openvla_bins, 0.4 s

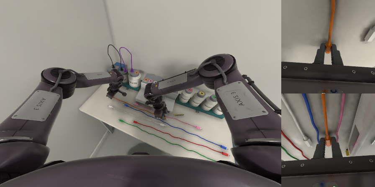R 169 174 690, 39 69 61, 41 -72 56, 14. L -249 25 806, -38 42 82, -41 72 -56, 14. Base. Head 0 52. Camera 673, 0 -61 -79

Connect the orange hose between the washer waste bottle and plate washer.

122 95 90 140 117 143 19 134 98 86 125 143 111 18 128 128 128 128 128
